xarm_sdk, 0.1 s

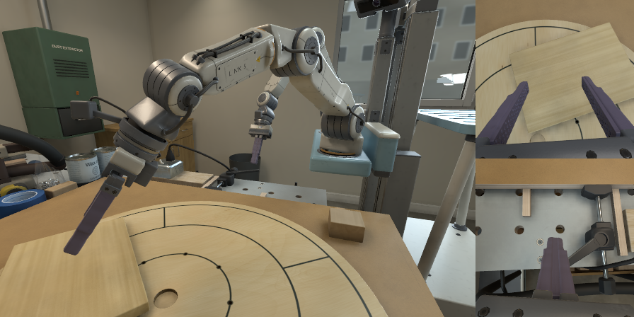R 564 183 979, 6 53 -85, 99 -11 0, 0. L 666 771 1041, 48 36 -80, 61 -79 1, 80. Camera 350 981 1234, 32 -90 -29, -94 -33 -1
right.set_servo_cartesian([564.1, 183.4, 979.4, 179.8, -32.2, 83.6])
right.set_gripper_position(0)
left.set_servo_cartesian([665.7, 771.3, 1041.0, 179.4, -36.6, 37.8])
left.set_gripper_position(850)

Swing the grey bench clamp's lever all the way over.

right.set_servo_cartesian([564.2, 183.1, 979.6, 179.9, -32.2, 83.6])
left.set_servo_cartesian([689.8, 777.1, 1028.6, 180.1, -37.9, 36.9])
